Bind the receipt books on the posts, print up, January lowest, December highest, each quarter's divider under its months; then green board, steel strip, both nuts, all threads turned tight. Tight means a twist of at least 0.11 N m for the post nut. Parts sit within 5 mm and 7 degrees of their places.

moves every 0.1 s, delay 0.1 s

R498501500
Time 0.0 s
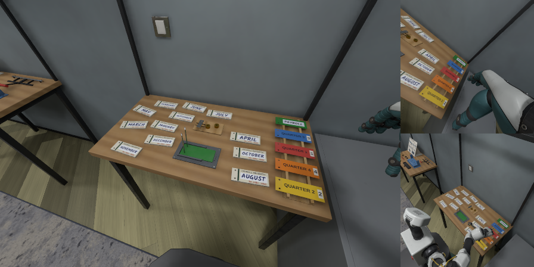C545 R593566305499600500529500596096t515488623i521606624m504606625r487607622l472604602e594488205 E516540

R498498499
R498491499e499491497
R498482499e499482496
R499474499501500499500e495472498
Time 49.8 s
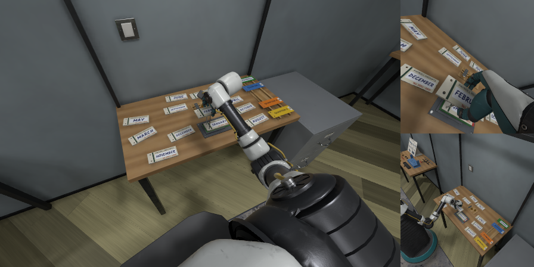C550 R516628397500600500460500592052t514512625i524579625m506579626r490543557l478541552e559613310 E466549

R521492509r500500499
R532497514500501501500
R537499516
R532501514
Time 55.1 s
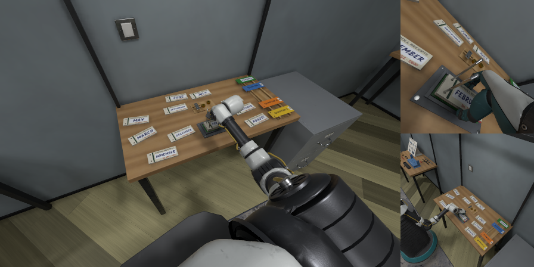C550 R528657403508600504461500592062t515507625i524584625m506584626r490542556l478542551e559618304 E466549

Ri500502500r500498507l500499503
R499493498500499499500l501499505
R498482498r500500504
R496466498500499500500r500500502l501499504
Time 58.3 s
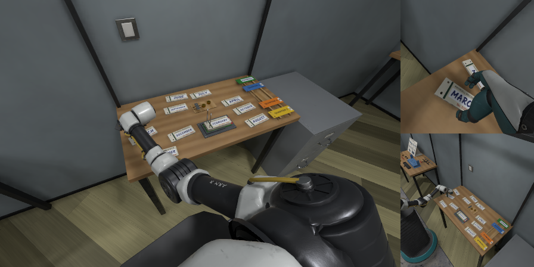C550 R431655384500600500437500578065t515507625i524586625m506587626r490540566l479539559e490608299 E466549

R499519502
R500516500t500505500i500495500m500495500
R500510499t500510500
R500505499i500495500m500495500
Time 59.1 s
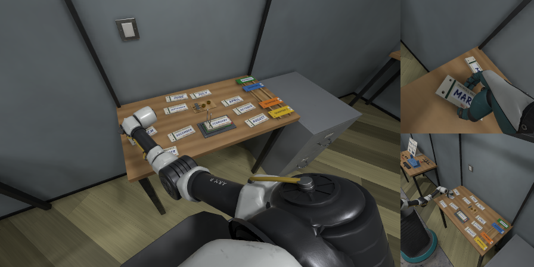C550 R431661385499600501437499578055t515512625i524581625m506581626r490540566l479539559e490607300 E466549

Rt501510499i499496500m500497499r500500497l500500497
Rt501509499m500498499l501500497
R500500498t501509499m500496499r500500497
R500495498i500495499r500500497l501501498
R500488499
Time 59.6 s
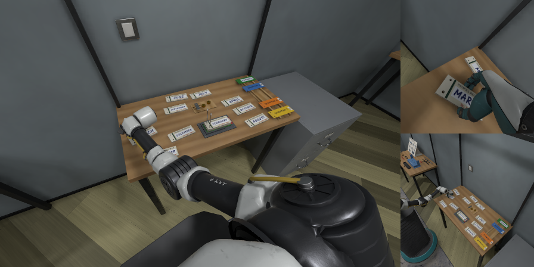C550 R431661385500600500437500578053t515514624i523581626m507581625r490540563l479539556e490607300 E466549

R500483499t500508499r500500497l500500498
R500487498r500500497l500500498
hold
R500500499i500496500r500501498l500501498
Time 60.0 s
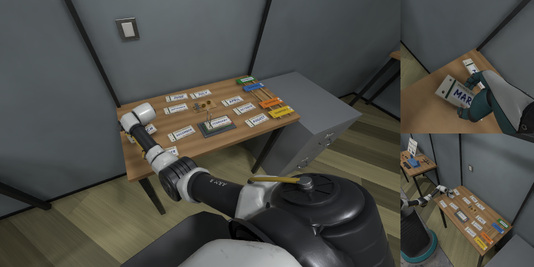C550 R431656384500600500437500578052t515513624i524580625m507581625r490540559l479540554e490607299 E466549

hold
hold
Rr499501499l500501499
R501498499
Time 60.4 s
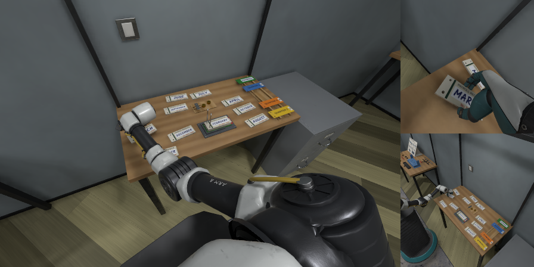C550 R431656385500600500437500578052t515513624i524580625m507581625r490541558l479541552e490607299 E466549

R507490500501501500500
R517482501501503500500
R532476504500504500500
R544475506500504500500
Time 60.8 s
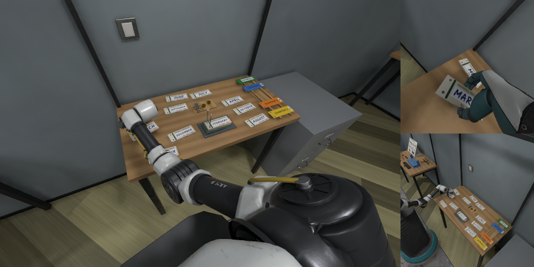C550 R438650386500600501440499580052t515513624i524580625m507581625r490542557l478542552e493610298 E466549

R551475507500505500500
R552476507500505500500
R552475507499505500500
R552476507499504499500
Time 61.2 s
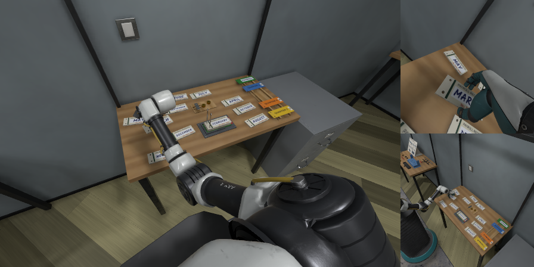C550 R458640389499600501445499584052t515513624i524580625m507581625r490542557l478542552e504616300 E466549

R552476507500505499500
R552476507500505500500
R552477507500505500500
R553479508500505500500
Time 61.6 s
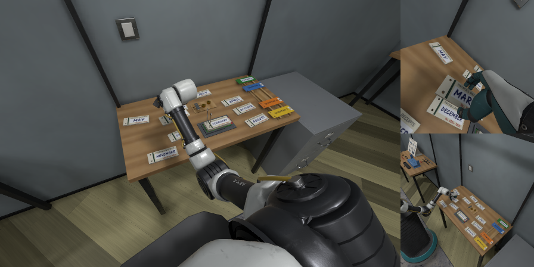C550 R480630392499600501451499587052t515513624i524580625m507581625r490542557l478542552e520619305 E466549

R555483508500505499500
R556488508500505500500
R556494508500505500500
R555498507500505500500
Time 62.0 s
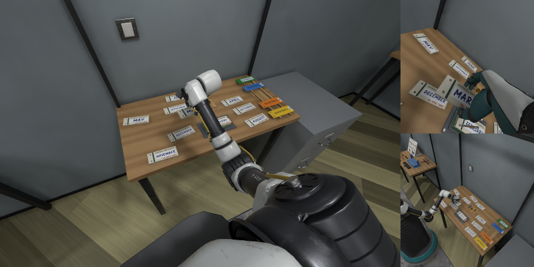C550 R502625395500600501457499590052t515513624i524580625m507581625r490542557l478542552e542617310 E466549

R545503506
R531507504500502500500
R515509501
R505509500
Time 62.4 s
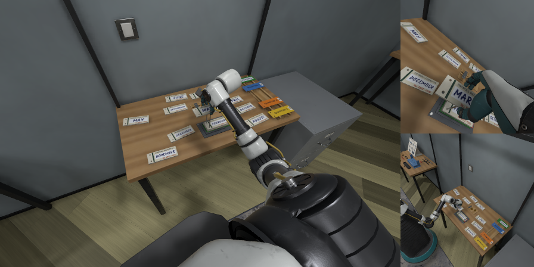C550 R515627397499600501460499592052t515513624i524580625m507581625r490542557l478542552e558614310 E466549

R500509499
R499508499
R499507499
hold
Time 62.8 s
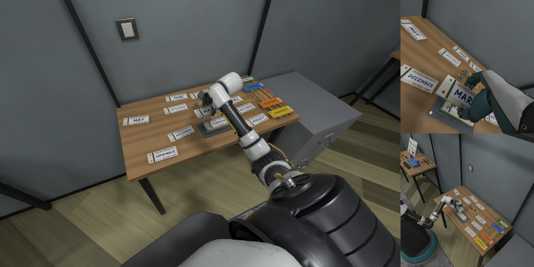C550 R516629397499600501460499592052t514513624i524580625m507581625r490542557l478542552e559614309 E466549

R500504499
hold
hold
R500496499t501511500i499494500m499495500r500501499
R502490500t501512499
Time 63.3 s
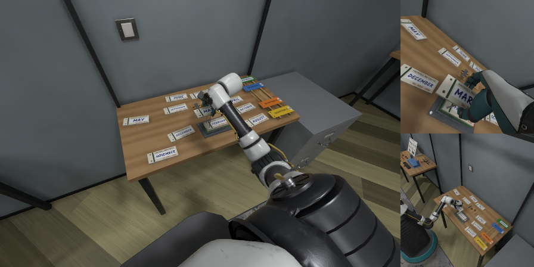C550 R516629397499600501460499592052t515513624i524580625m507581625r490542557l478542552e559614309 E466549

R511489504500501500500i499493499m500494499l500500499
R522493509m500494499
R533497513
R537499515
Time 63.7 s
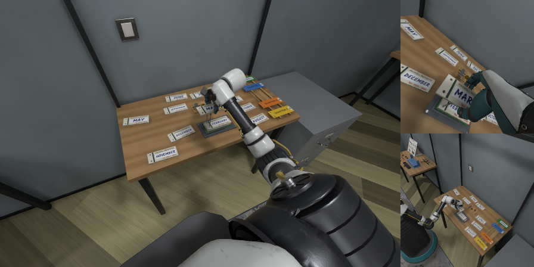C550 R522626400499600501461499592052t515514624i524580625m506580625r490543556l478542551e567609311 E466549

R532500513
R523501510501501501500
R510500504
hold
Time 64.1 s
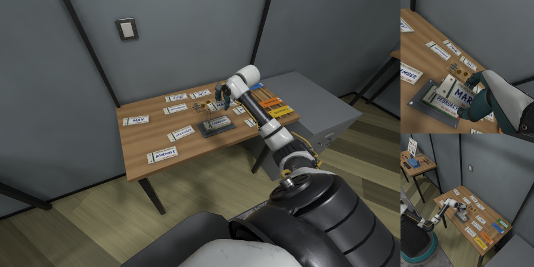C550 R533626405499600501462498592052t515513624i524580625m506580625r490543556l478542551e575602311 E466549

R499500499
hold
hold
R494501497500500498500
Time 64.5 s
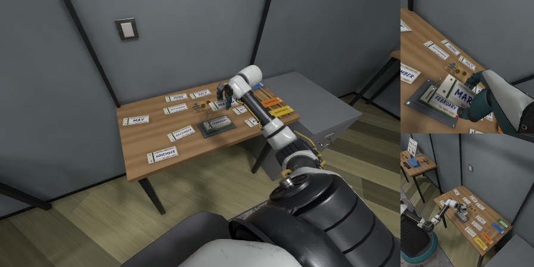C550 R534626405499600501462498592052t515513624i524580625m506580625r490543556l478542551e575602312 E466549

R489502494
R485503493500500497500
R486503494500500497500
R491503496
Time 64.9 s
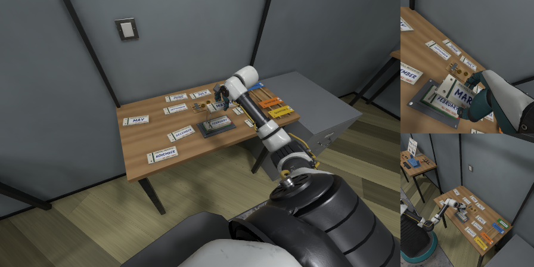C550 R530627404502600501462500592052t515513624i524580625m506580625r490543556l478542551e569607312 E466549

R496505498
R500507499
R500507499
R500505498
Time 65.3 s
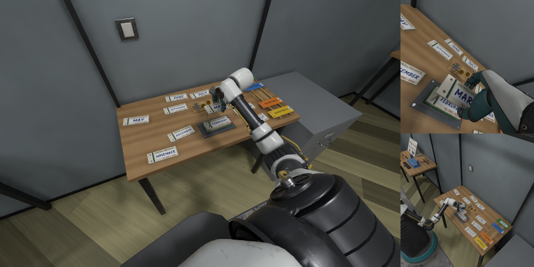C550 R529629403503600501462500592052t515513624i524580625m506580625r490543556l478542551e568608311 E466549

hold
hold
hold
R500505499
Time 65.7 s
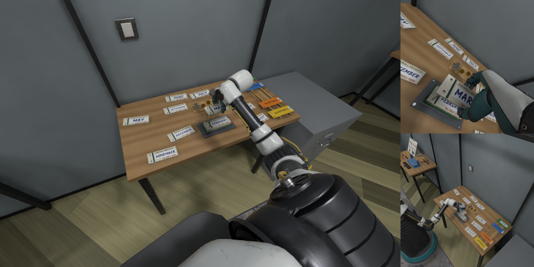C550 R528630403503600501462500592052t515513624i524580625m506580625r490543556l478542551e568608311 E466549

R500509499501500500500
R500509499
hold
hold
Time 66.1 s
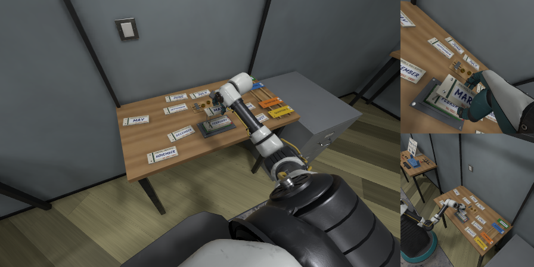C550 R529633403503600502462499592052t515513624i524580625m506580625r490543556l478542551e568609310 E466549

hold
R499510499
R499520499
R500528498
R500529499
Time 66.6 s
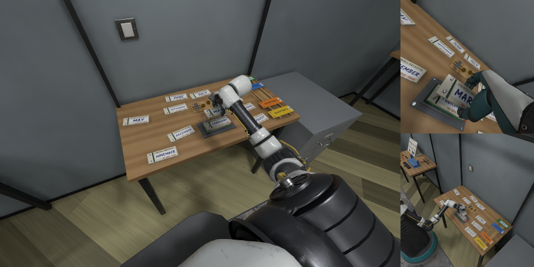C550 R529638403503600502462499592052t515513624i524580625m506580625r490543556l478542551e566611308 E466549

R499530499
R499530499
R500527498500499500500
R500522499t500510499i500496500m500496499
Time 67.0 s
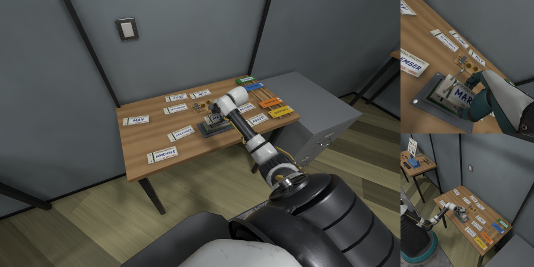C550 R528650403503600502462500592052t515513624i524580625m506580625r490543556l478542551e563615305 E466549

R500514499t500503500i500498500m500499500
R499506499t500499500i500501500m500501500
R500501499t500497500i500503500m500503500
Rt500495500i500505500m500505500
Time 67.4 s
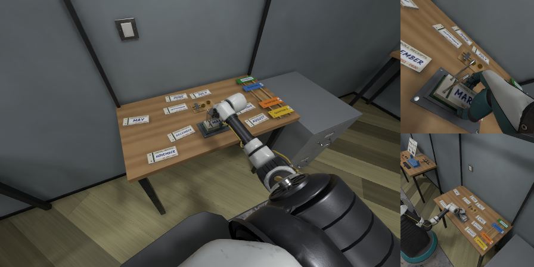C550 R528654403503600502461499592054t514512624i524581625m506581625r490543556l478542551e562616304 E466549

Rt500494500i500506500m500505500r500499502l501498504
Rt501496500i500503500r500498506l500499503
Rt501499500r500499504l501498506
R500495499
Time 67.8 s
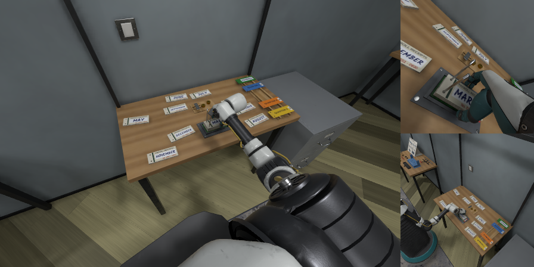C550 R529654403503600502461499592065t515507625i524586625m506586625r490541560l478540554e562616305 E466549

R502486499r500500502l500500503
R512482498500498500500l500500502
R528486497499495501500r500500502l500500502
R541491496498493502500r500500502
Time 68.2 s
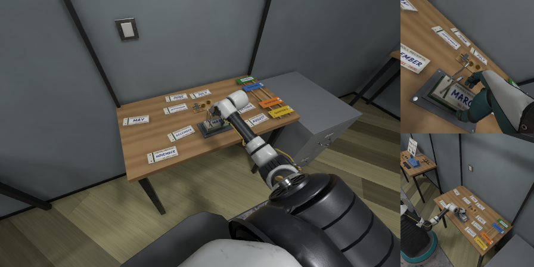C550 R532649403503600502459500591064t515507624i524586625m506587625r490541563l478540558e570612305 E466549

R546493496498493503500r500500502
R547494495499493503500r500500502l501500501
R546495495499493503500
R540495496498494502500r500499501
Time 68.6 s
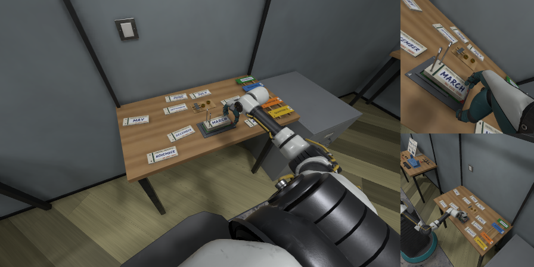C550 R550647401499600500451500587064t515507624i524586625m506587625r490541565l479539559e590595304 E466549

R531495497498495502500r500499501
R519497498499497501500
R509499499
hold
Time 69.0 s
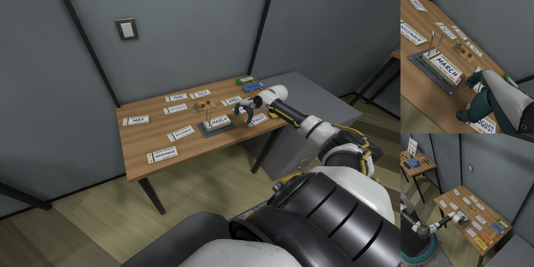C550 R561645400497600498445500584064t515507624i524586625m506587625r490540566l479539560e597584305 E466549

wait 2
Ri500501500
Rt500495500i499506501m500503500r500499505l500499501
Rt500489500i498510501m499510500r499501525l501497513
Rt500483499i498515499m498516500r497526550l499509537
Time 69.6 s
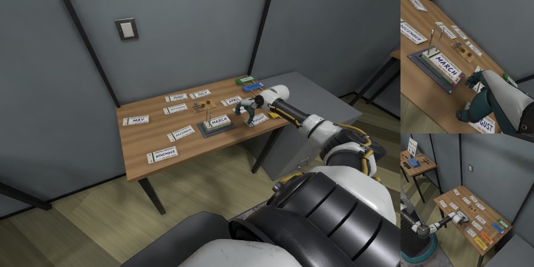C550 R561645400497600498446500584069t515505625i523590626m506588625r490539569l479539561e597584305 E466549

Rt500485498i498513498m498516500r497556550l493541547
Ri499509498r499558530l491562530
Rr500539507l494552507
Rr501518498l499527495
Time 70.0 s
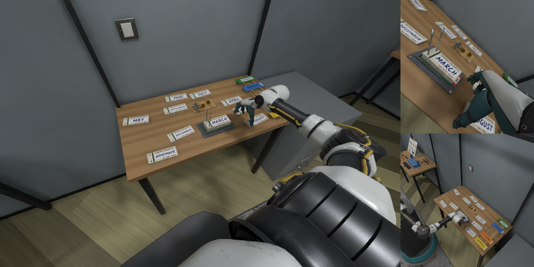C550 R561645400497600498446500584096t515489623i521605624m504605626r487593624l472585609e597584305 E466549

Rr500511498l501510496
Rr500507499l501505498
Rl500504498 B502498498
B509492492
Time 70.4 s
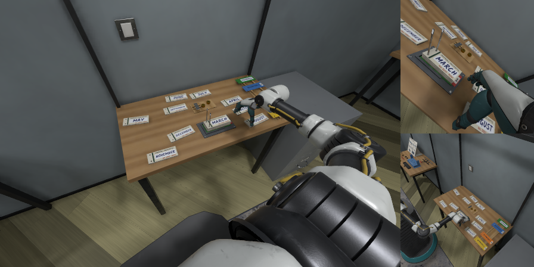C550 R561645400497600498446500584096t515488623i521606624m504606626r488607622l472602603e597584305 E466549

B519484484
B529475475
B537468468
B543463464
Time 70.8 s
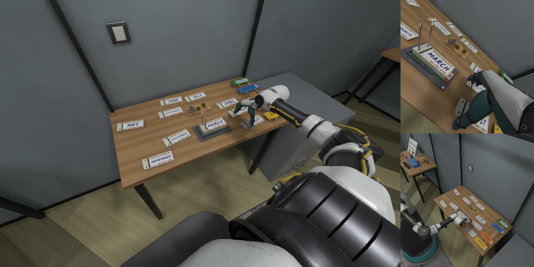C550 R562645402497600498446500584096t515488623i521606624m504606626r488607622l472604602e598586309 E466549

B546460461
B546459460
B543462462
B539466465
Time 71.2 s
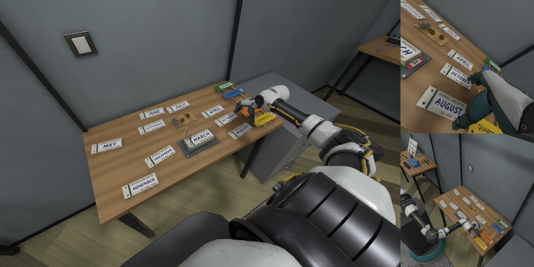C550 R562646400497600498446500584096t515488623i521606624m504606626r488607622l472604602e598584306 E466549

B533472471
B525479479
B514488487
hold
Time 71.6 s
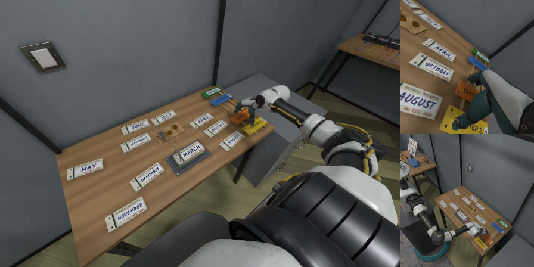C550 R565645399498600497446501584096t515488623i521606624m504606626r488607622l472604602e605580301 E466549

hold
R507494486
R506497490
R506499496
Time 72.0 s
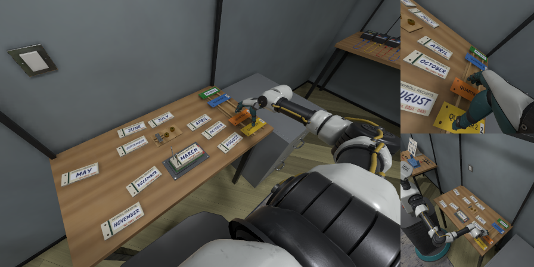C550 R564644398497600498445500584096t515488623i521606624m504606626r488607622l472604602e604576302 E466549

R506500498500500500500
hold
hold
hold
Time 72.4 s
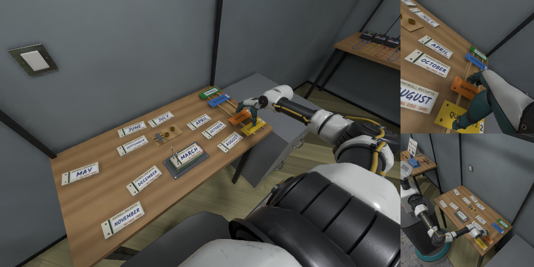C550 R566644398497600498445500584096t515488623i521606624m504606626r488607622l472604602e605576302 E466549

hold
hold
R505500496
hold
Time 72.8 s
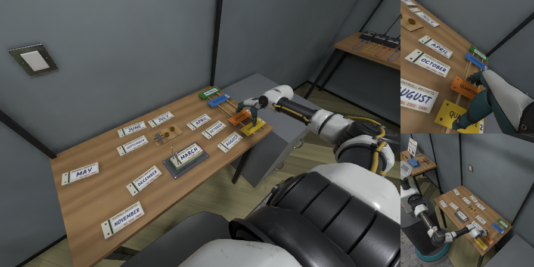C550 R566644398497600498445500584096t515488623i521606624m504606626r488607622l472604602e605576302 E466549

R507500495t500515502i500486502m500491500r500490500l500493504
R513503494500499501500t500517502i500484502m500489500r500488500l500491505
R522507493500497501500t500515501i500486501m500489500r500489500l500491504
R531511492499496502500t500505500i500497500m500490500r500490500l501492503
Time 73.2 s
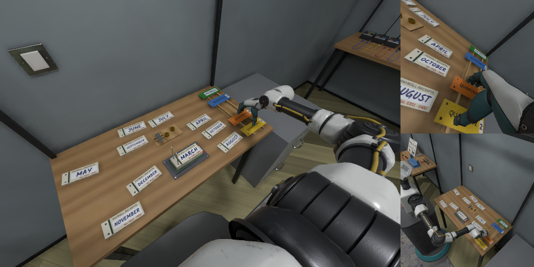C550 R568645398497600497444500583078t515501625i521592626m504597626r488597622l472597606e606575302 E466549

R534513492499495502500t500502500i500498500m500495500r500496500l500498501
R530511493499496502500m500495500r500496500l500497501
R520508493500497502500t500505500i500500499m500501500r500498500l500498501
R511503494500498501500t500501500m500498500
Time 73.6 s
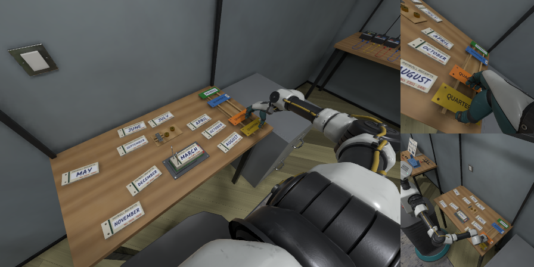C550 R579650396494600496440500580070t515505625i521589626m504589626r488591622l472592608e605575302 E466549

Rt500503500i500501500
Rt500498500i500499500
hold
hold
R503500496
